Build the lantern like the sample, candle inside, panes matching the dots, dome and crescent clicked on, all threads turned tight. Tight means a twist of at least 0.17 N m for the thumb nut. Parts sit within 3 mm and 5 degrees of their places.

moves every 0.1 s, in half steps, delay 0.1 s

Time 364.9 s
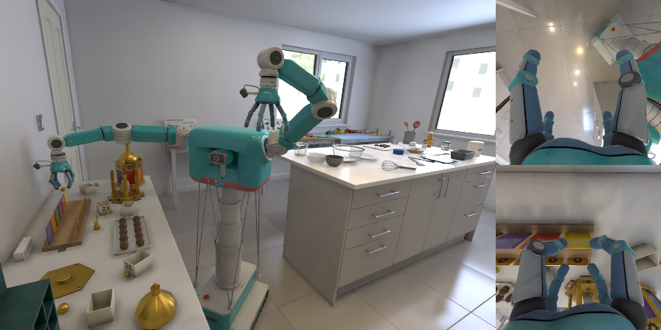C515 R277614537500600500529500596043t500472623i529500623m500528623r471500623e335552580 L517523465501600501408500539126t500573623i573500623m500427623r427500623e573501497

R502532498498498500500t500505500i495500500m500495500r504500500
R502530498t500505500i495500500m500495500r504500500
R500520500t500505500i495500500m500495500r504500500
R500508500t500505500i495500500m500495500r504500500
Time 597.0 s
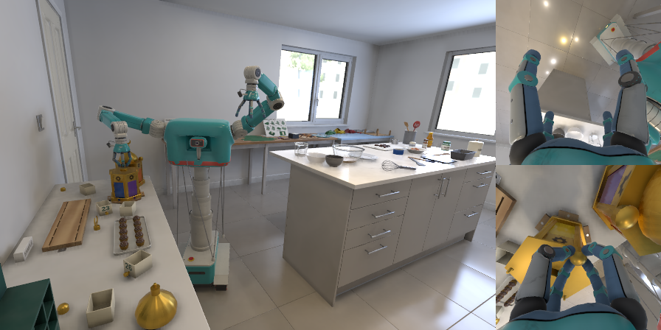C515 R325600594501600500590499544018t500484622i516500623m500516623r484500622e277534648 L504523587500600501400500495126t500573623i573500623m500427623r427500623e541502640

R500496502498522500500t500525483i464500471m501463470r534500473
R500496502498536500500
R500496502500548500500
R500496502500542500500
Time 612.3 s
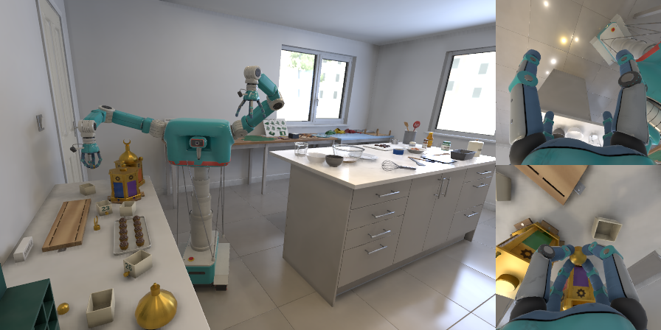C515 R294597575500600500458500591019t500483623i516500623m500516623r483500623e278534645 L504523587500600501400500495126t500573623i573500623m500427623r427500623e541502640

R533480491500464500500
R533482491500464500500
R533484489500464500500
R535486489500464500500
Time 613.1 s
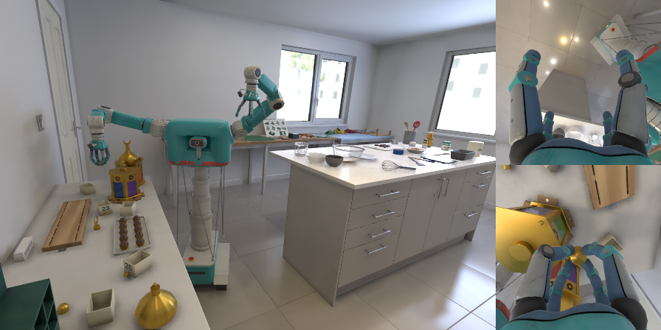C515 R309591570500600500416501554019t500483623i516500623m500516623r483500623e280534636 L504523587500600501400500495126t500573623i573500623m500427623r427500623e541502640

R539498488500464500500e512496474
R539500488500464500500
R537502488500470500500
R531506491500476500500
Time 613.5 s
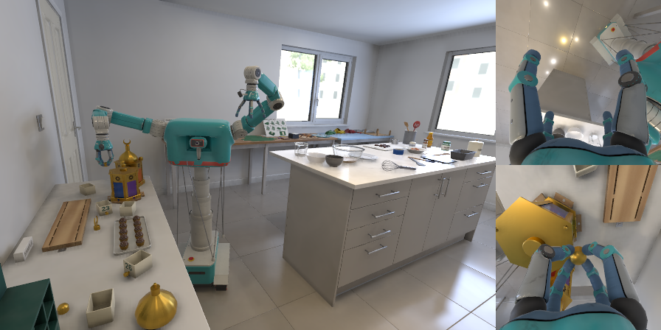C515 R317591567500600500404500529019t500483623i516500623m500516623r483500623e283534630 L504523587500600501400500495126t500573623i573500623m500427623r427500623e541502640

R517502495500486500500
hold
hold
R500498502
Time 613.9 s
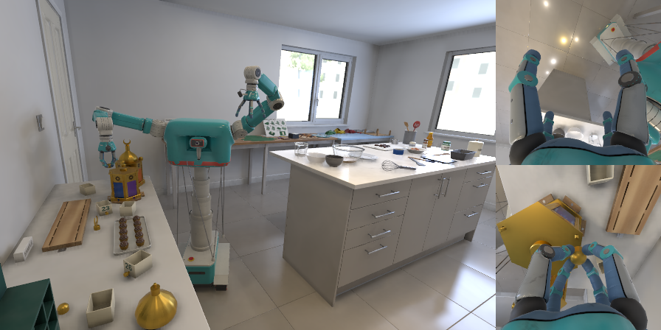C515 R320592566500600500402500521019t500483623i516500623m500516623r483500623e284534629 L504523587500600501400500495126t500573623i573500623m500427623r427500623e541502640

R502498502500498500500
R504502501500496500500i487499493m499486493r513499493
R508506499500494500500
R506504499500494500500
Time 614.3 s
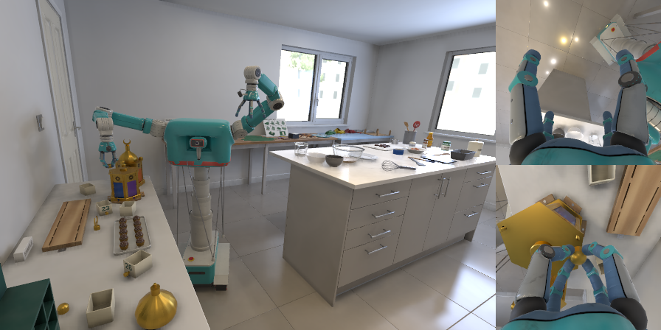C515 R321593566500600500402500518019t500483623i516500623m500516623r484500623e284535628 L504523587500600501400500495126t500573623i573500623m500427623r427500623e541502640

R502500500
hold
R500498502
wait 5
R500498500
R502500498
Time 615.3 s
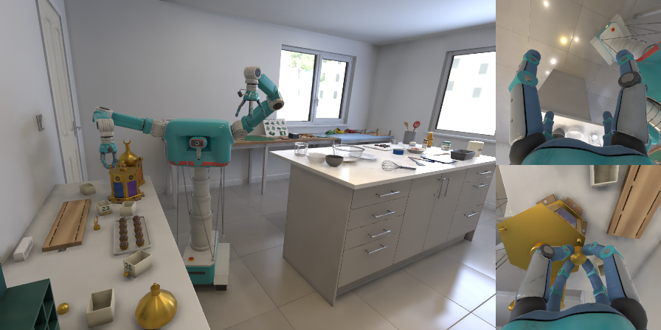C515 R322594566500600500401500517019t500483623i516500623m500516623r483500623e284535627 L504523587500600501400500495126t500573623i573500623m500427623r427500623e541502640

R503502495
R505502493
R505504493
R503504493498500498500i487499494m499486494r513499494
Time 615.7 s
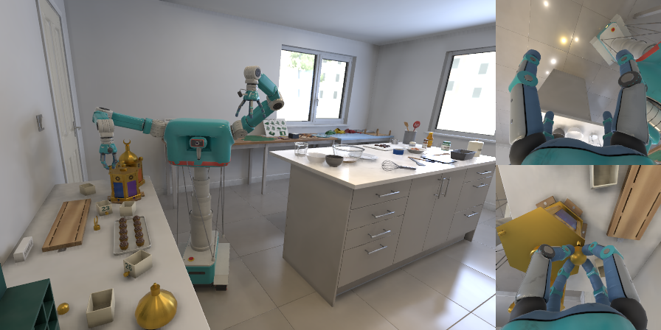C515 R323595564500600500401500517019t500483623i516500623m500516623r484500623e285535626 L504523587500600501400500495126t500573623i573500623m500427623r427500623e541502640

R501504496
R502504498
R502506500
R500506500
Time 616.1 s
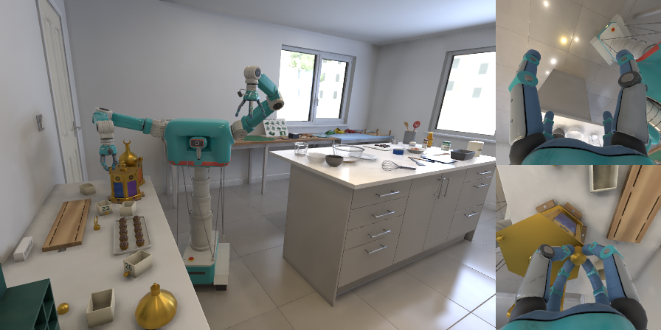C515 R323596563501600499401501517019t500483623i516500623m500516624r483500623e285536625 L504523587500600501400500495126t500573623i573500623m500427623r427500623e541502640

R500504502i487499494m499486493r513499494
R500504502i487499494m499486493r513499494
R500504502i487499494m499486493r513499494
R500506502i487499494m499486493r513499494
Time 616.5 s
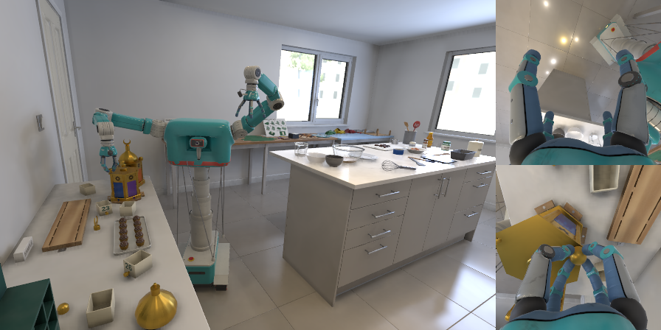C515 R323598563501600499401501517019t500483623i516500623m500516624r483500623e285537625 L504523587500600501400500495126t500573623i573500623m500427623r427500623e541502640

R500504502i487499493m499486493r513499494
R500496502i487499494m499486493r513499494
Ri487499494m499486494r513499494
Ri487499494m499487494r513499494
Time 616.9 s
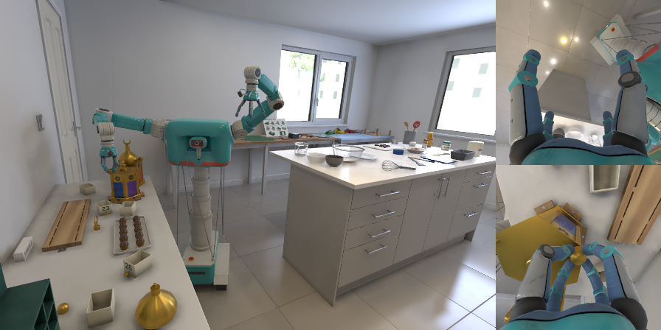C515 R323598563501600499401501517019t500483623i516500623m500516623r484500623e285537625 L504523587500600501400500495126t500573623i573500623m500427623r427500623e541502640

Ri487499494m499486493r513499494
Ri487499494m499486493r513499494
Ri487499494m499486493r513499494
R500498502500506500500i487498494m499486493r513498494
R500498502500526500500i487498494m499486493r513498494
R500500502500552500500i487498494m499486493r513498494
R500500502500574500500i487498493m499486493r513498494
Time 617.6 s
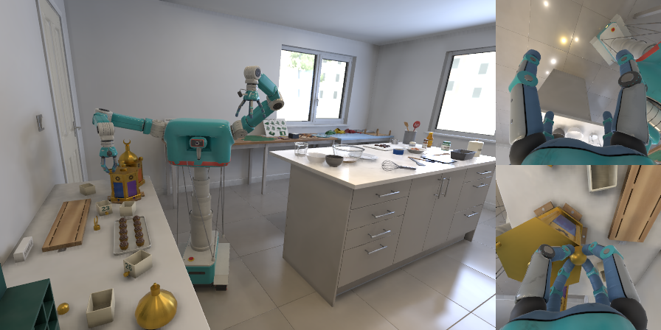C515 R323598563500600499405501530019t500483623i516500623m500516623r484500623e285537625 L504523587500600501400500495126t500573623i573500623m500427623r427500623e541502640

R500500502500586500500i487498493m499486493r513498494
R500500502500592500500i487498494m499486493r513498494
R501500504500592500500i487498494m499486493r513498494
R501500504500592500500i487498494m499487493r513498494
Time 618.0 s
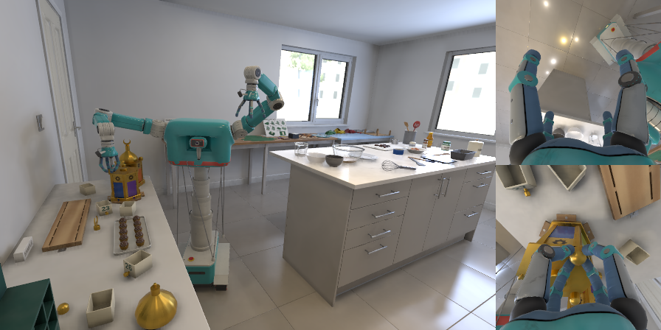C515 R323598563500600499436501577019t500483623i516500623m500516623r484500623e285537625 L504523587500600501400500495126t500573623i573500623m500427623r427500623e541502640

R500500502502594500500i487498494m499487494r512498494
R500500502502594500500i487498494m499487494r512498494
R501500504500594500500i487498494m499487494r513498494
R501500504500592500500i487498494m499487494r513498494
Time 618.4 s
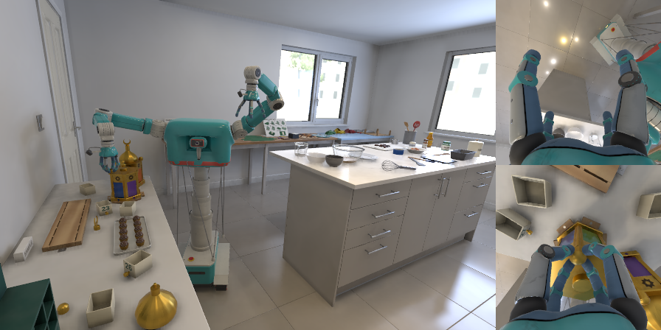C515 R323598563501600500510500600019t500483623i516500623m500516623r484500623e285537625 L504523587500600501400500495126t500573623i573500623m500427623r427500623e541502640

R501498504500592500500i487498494m499487494r513498494
R501498504500594500500i487498494m499487494r513498494
R501500504500594500500i487498494m499487494r513498494
R501500504502592500500i488498494m499487494r513498494
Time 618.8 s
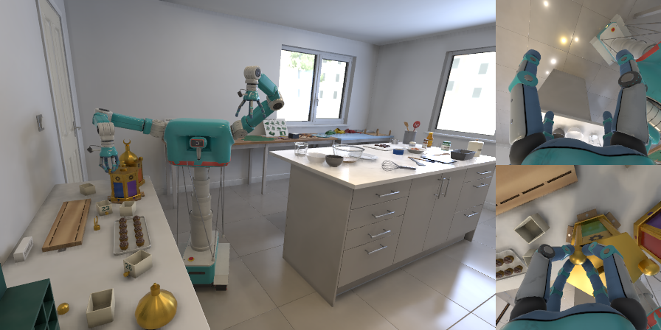C515 R323598563501600499572500569019t500483623i516500623m500516623r483500623e285537625 L504523587500600501400500495126t500573623i573500623m500427623r427500623e541502640

R500498502502592500500i488498494m499487494r513498494
R500500502500594500500i488498494m499487494r513498494
R501500504500594500500i488498494m499487494r513498494
R501500504500592500500i488498494m499487494r513498494
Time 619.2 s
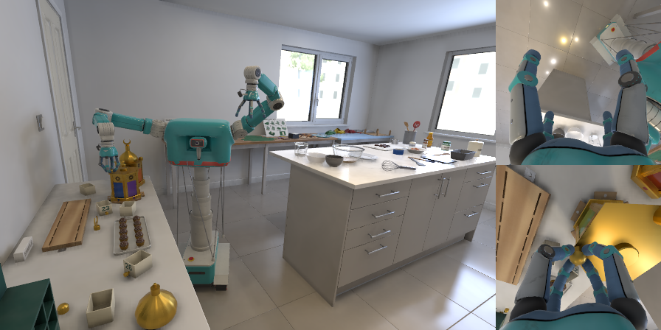C515 R323598563500600499600500506019t500483623i516500623m500516623r483500623e285537625 L504523587500600501400500495126t500573623i573500623m500427623r427500623e541502640

R500500502502592500500i488498495m499487494r513498494
R500498502502594500500i488498495m499487494r513498494
R500498502500576500500i488498494m499487493r513498493
R500500502500538500500i488498494m499487494r513498494
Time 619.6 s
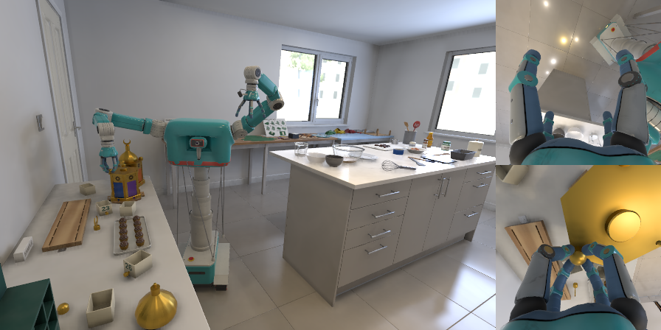C515 R323598563500600500581499441019t500483623i516500623m500516623r483500623e285537625 L504523587500600501400500495126t500573623i573500623m500427623r427500623e541502640

Ri488498494m499487494r513498494
R501498504500502500500t500510496i488498494m499487494r513498494
Ri488498494m499487494r513498494
Ri488498494m499487493r513498493
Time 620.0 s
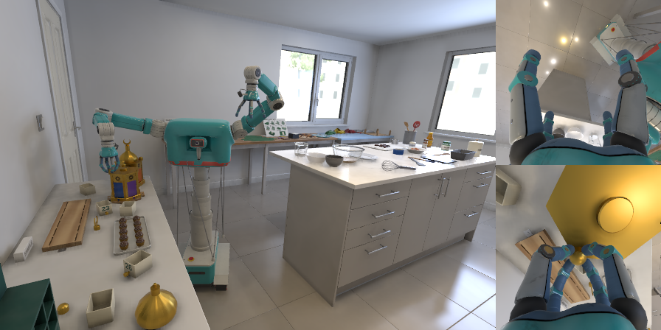C515 R323598563500600499574499433019t500483623i516500623m500516623r483500623e285536625 L504523587500600501400500495126t500573623i573500623m500427623r427500623e541502640

R500500502500498500500t500505498i493499497m499492497r508499497
R500500502500496500500t500500499i499500500m500499500r501500500
R500498502500492500500t500499500i501500500m500501500r499500500
R500500502500486500500t500497500i503500500m500502500r498500500
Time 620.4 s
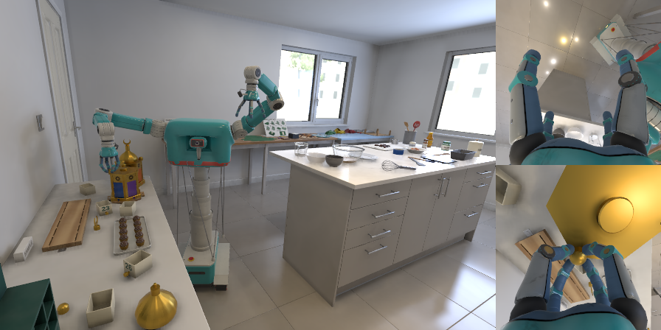C515 R323598563500600499576499435022t500482623i517500623m500517624r482500623e285537625 L504523587500600501400500495126t500573623i573500623m500427623r427500623e541502640

R500500502500476500500t500497500i504500500m500503500r497500500
R500498502500460500500t500495500i505500500m500506500r495500500
R500496502500438500500t500497500
R500496502500416500500t500498500
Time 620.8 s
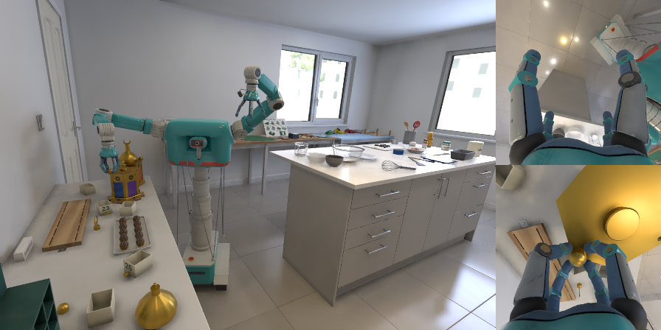C515 R324599563500600499592500462031t500477623i522500623m500522624r478500623e285537625 L504523587500600501400500495126t500573623i573500623m500427623r427500623e541502640

R500498500500400500500m500501500r499500500e500498500
R500498500500396500500
R500496502500394500500
R500498502500394500500
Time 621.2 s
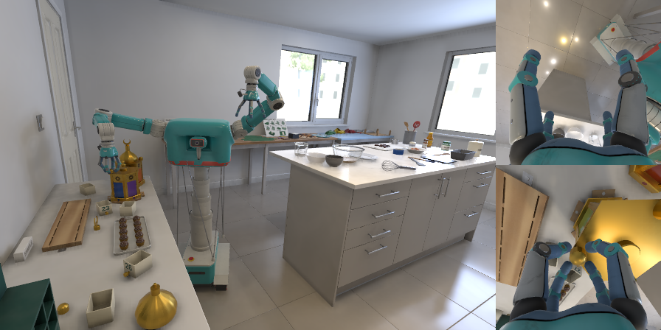C515 R324599563500600500593500537033t500477623i523500623m500523624r477500623e285537624 L504523587500600501400500495126t500573623i573500623m500427623r427500623e541502640

R498498502500394500500
R500498500500396498500
R500498502500396498500
R500496502498394500500e500496502
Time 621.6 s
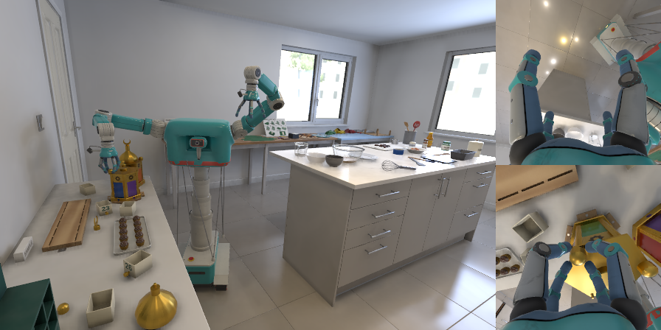C515 R324599563501600500538500592033t500477623i523500623m500523624r477500623e285539624 L504523587500600501400500495126t500573623i573500623m500427623r427500623e541502640

R498498502498394500500
R500496500500394500500
R500498502500394500500
R500498500500394500500
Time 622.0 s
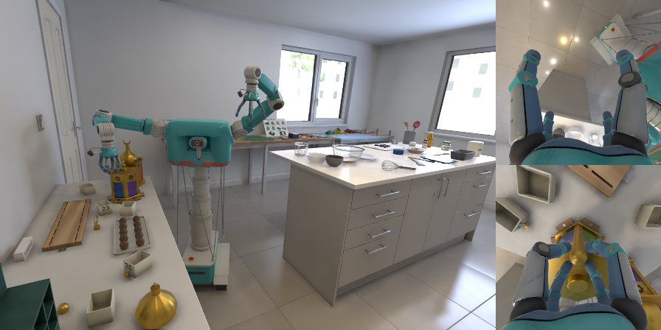C515 R324599563500600500460501592033t500477623i523500623m500523624r477500623e285539624 L504523587500600501400500495126t500573623i573500623m500427623r427500623e541502640

R500498502500394500500
R500498502500394498500
R500498502500396498500e500500500
R498498502500396500500
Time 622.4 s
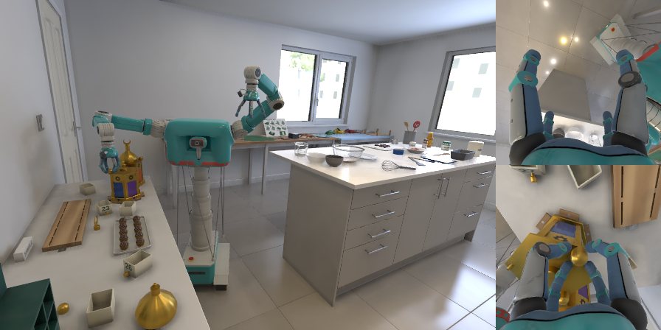C515 R324599563501600500410501544033t500477623i523500623m500523624r477500623e285540624 L504523587500600501400500495126t500573623i573500623m500427623r427500623e541502640

R500496502498394500500
R500498502498394500500
R500498500500394500500
R500498500500394500500e502498498
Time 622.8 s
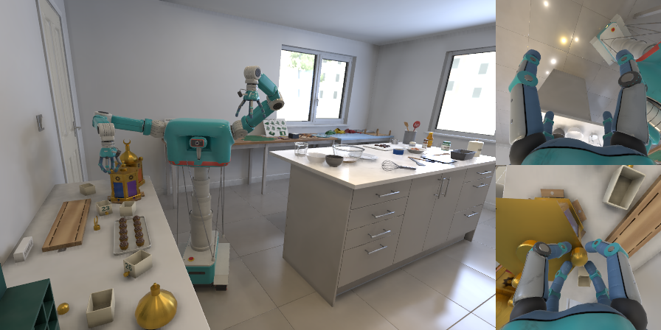C515 R324599563500600499410500457033t500477623i523500623m500523624r477500623e284541624 L504523587500600501400500495126t500573623i573500623m500427623r427500623e541502640

R500498502500394500500
R500496502500394500500
R500498502500394500500
R500498500500394500500
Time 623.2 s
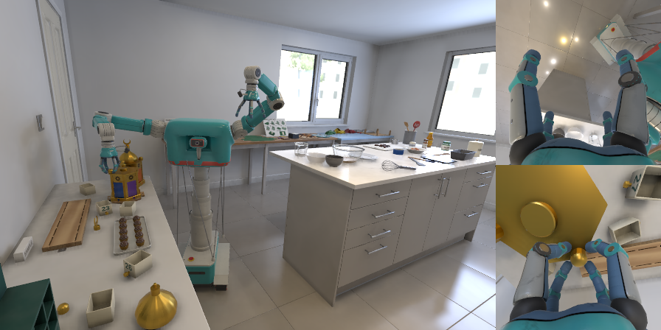C515 R324599563500600499468500405033t500477623i523500623m500523624r477500623e284541624 L504523587500600501400500495126t500573623i573500623m500427623r427500623e541502640

R498498502500396500500
R498496502500396500500
R500498502500414500500
R500498500500456500500
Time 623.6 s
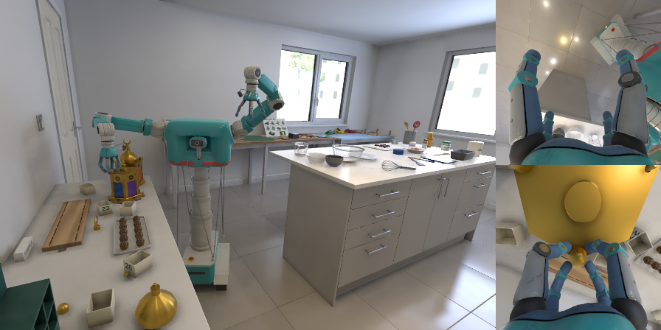C515 R323599563500600500535499406033t500477623i523500623m500523624r477500623e284542624 L504523587500600501400500495126t500573623i573500623m500427623r427500623e541502640

hold
R500496502
hold
Rt500505500i495500500m500494500r506500500
R500498502500502500500
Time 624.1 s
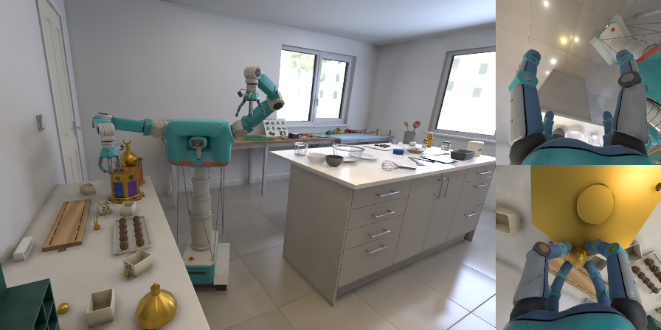C515 R324599563500600500545499411031t500478623i522500623m500522624r478500623e284542624 L504523587500600501400500495126t500573623i573500623m500427623r427500623e541502640

R498498502500506500500t500505500i495500500m500493499r506500500
R498498502500514500500t500505500i495500500m500493499r506500499e500494502
R500498502500524500500t500505500i495500500m500498499r501500499
R500498502500540500500t500501500i499500500m500497499r503500499
